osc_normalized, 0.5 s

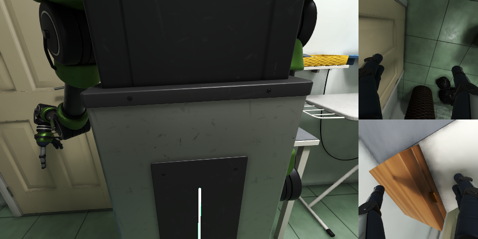R 468 -245 884, 57 1 -82, -77 35 -53, 126, tips 0 -75 145, 12 74 146, -12 74 146. L 447 677 703, 11 10 -99, -99 -3 -12, 126, tips 0 75 145, 12 -74 147, -12 -74 147. Base. Camera -350 34 1200, 92 -5 -39, -7 -100 -4

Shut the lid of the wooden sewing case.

[0.004, -0.451, 0.055, 0.175, 0.179, -0.321, -1.00, 0.000, 0.000, 0.000, 0.000, 0.000, 0.000, 0.000, 0.000, 0.000, 0.000, 0.000, 0.000, 0.000, 0.000, 0.000, -1.00, 0.000, 0.000, 0.000, 0.000, 0.000, 0.000, 0.000, 0.000, 0.000, 0.000, 0.000, 0.000]
